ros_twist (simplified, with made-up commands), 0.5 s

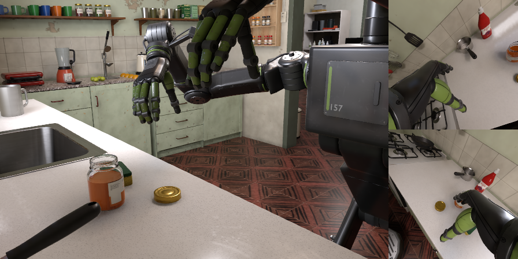R 489 -256 167, -9 26 -96, 88 47 5, 96, tips 15 -12 123, 21 106 124, 4 106 125, -13 107 122, -28 104 102. L 580 49 283, 0 0 -100, -100 0 0, 96, tips 15 12 123, 21 -106 124, 4 -106 125, -13 -107 122, -28 -104 102. Camera 915 408 333, -59 -77 -26, -79 61 -2

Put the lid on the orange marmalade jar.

right_twist: {linear: {x: 0.079, y: 0.119, z: 0.030}, angular: {x: -0.28, y: -0.13, z: 0.41}}
right_gripper: {position: 0.096}
right_thumb: {thumb_x: 0.000, thumb_y: 0.000, thumb_z: 0.000}
right_index: {index_x: 0.000, index_y: 0.000, index_z: 0.000}
right_middle: {middle_x: 0.000, middle_y: 0.000, middle_z: 0.000}
right_ring: {ring_x: 0.000, ring_y: 0.000, ring_z: 0.000}
right_little: {little_x: 0.000, little_y: 0.000, little_z: 0.000}
left_twist: {linear: {x: 0.000, y: 0.000, z: 0.000}, angular: {x: 0.00, y: 0.00, z: 0.00}}
left_gripper: {position: 0.096}
left_thumb: {thumb_x: 0.000, thumb_y: 0.000, thumb_z: 0.000}
left_index: {index_x: 0.000, index_y: 0.000, index_z: 0.000}
left_middle: {middle_x: 0.000, middle_y: 0.000, middle_z: 0.000}
left_ring: {ring_x: 0.000, ring_y: 0.000, ring_z: 0.000}
left_little: {little_x: 0.000, little_y: 0.000, little_z: 0.000}
